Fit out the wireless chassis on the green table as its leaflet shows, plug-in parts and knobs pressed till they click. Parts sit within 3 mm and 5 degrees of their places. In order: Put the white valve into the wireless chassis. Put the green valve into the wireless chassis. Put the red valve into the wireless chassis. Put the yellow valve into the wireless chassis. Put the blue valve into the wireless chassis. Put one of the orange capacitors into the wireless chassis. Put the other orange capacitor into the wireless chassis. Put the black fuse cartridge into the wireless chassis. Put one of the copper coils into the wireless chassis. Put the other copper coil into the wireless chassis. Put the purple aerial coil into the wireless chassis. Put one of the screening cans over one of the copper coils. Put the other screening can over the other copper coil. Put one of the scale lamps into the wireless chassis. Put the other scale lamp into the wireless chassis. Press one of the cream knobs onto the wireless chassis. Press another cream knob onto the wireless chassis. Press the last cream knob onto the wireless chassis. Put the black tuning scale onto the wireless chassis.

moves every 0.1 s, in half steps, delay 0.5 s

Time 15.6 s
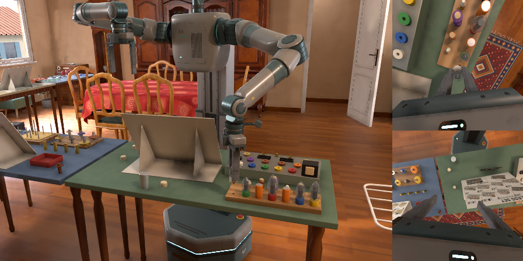C516 R417536622500600500582500442128e359467685 L534620522501600500516500401029e594510566

L532510641502544499500e545498532
L527524622502538499500
L519538591502528501500
L511542555502518501500
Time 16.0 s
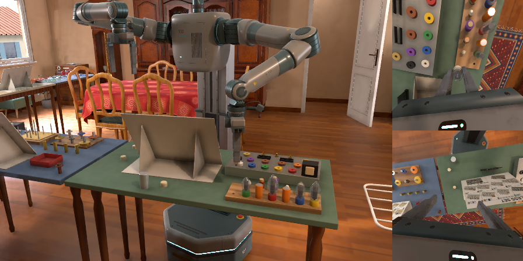C516 R417535622500600500582500442128e359467685 L538611541501600499494499400029e607504572

L506536529
L501522511
hold
hold
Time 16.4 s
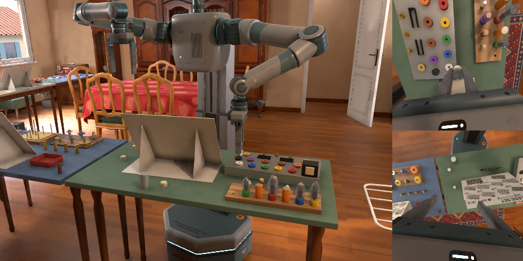C516 R417535622500600500582500442128e359467685 L544612564501600499469500405029e616503579

hold
L499506504
L497514503
L497522503
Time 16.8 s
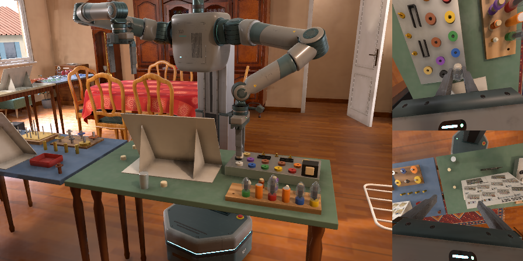C516 R417536622500600500582500442128e359467685 L545618571501600500462501408029e616505579

L498524501
L499526502
L501526504
L501516504
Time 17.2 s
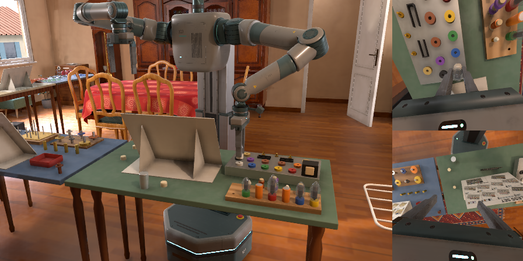C516 R417535622500600500582500442128e359467685 L545619571501600500462501408029e616506579

L501504504
L501498504
L499498504500500500500
hold
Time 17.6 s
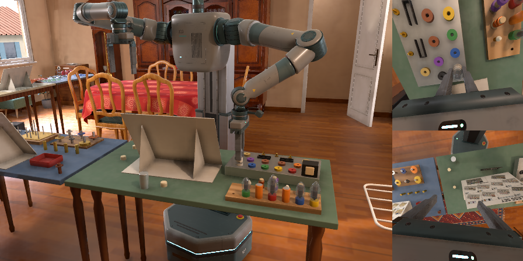C516 R417535622500600500582500442128e359467685 L545623571501600500462501408029e614507578

hold
L499496504500500500515
hold
hold
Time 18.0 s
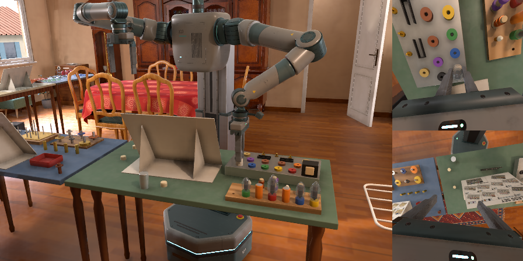C516 R417536622500600500582500442128e359467684 L545624571501600500462500408029e614508578

hold
L501496502
L501492502
L499472502
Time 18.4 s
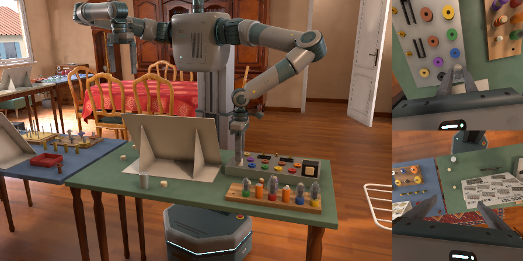C516 R417535622500600500582500442128e359467685 L545624571501600500462500408030e614508578

L499450502
L501424498
L499412489
L498418464500498500500
L498434435
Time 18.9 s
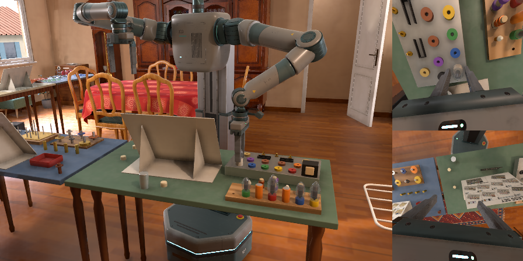C516 R417535622500600500582500442128e359467685 L545624571501600500462500408044e614508578

L499456404500496500500
L498472385500496500500e475488478
L497484374500496500500e459490467
L496492372498496499500
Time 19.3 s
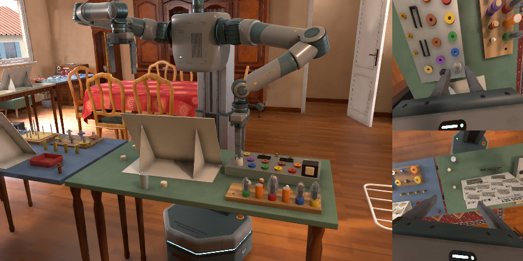C516 R417535622500600500582500442128e359467685 L545613570501600500462500408044e618504580

L497500372498496499500
L497508374498496499500
L499520375498496499500
L499530383498496499500
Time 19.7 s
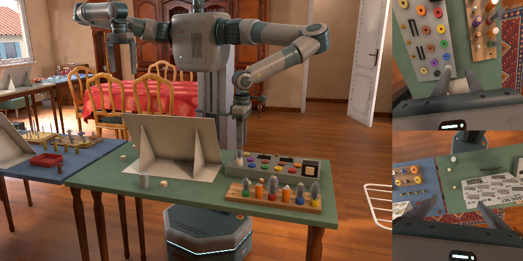C516 R417535622500600500582500442128e359467685 L545605556500600500464501407044e618501580

L499540410
L500544444
L501538475
L500526494
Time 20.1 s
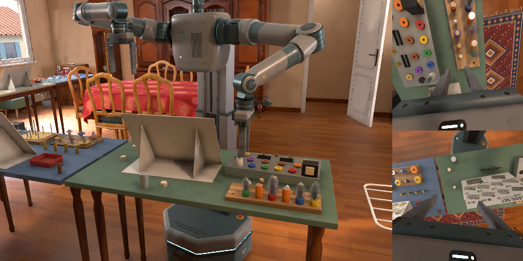C516 R417535622500600500582500442128e359467685 L544605534500600501466501406044e610501574

L499514502
hold
L499500504
hold
